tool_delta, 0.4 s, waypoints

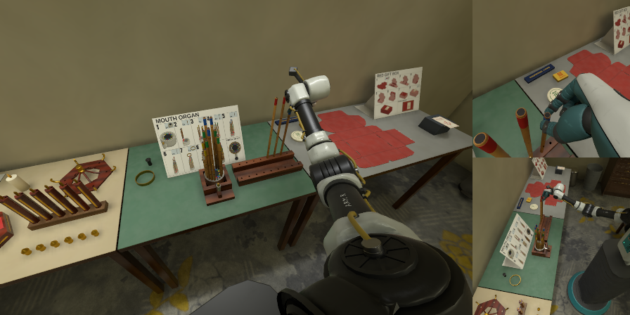R 242 440 756, -39 86 32, 64 0 77, 1, tips 15 35 125, 16 58 127, 6 43 74, -10 40 66, -22 39 60. Base. Head -32 44. Camera 762, 0 70 72, 100 0 0

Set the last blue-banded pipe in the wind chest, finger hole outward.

R501500498500500500499t501510496i501489496m500500497r500500497l501500497 B499501500
